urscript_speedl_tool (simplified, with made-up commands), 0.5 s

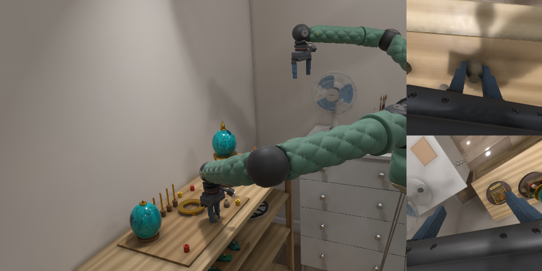R 484 315 1914, 0 100 0, -74 0 -67, 110. L -27 795 1372, 0 100 1, -63 1 -78, 27. Base. Camera 1644, -3 30 95, 100 9 0

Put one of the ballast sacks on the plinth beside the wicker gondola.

right: speedl(in_tool([0.000, 0.001, 0.000, 0.00, 0.00, 0.00]), a=5)
right: rq_move(0)
left: speedl(in_tool([0.010, -0.073, -0.045, 0.00, 0.01, 0.10]), a=5)
left: rq_move(209)
set_base([0.000, 0.000, 0.000])
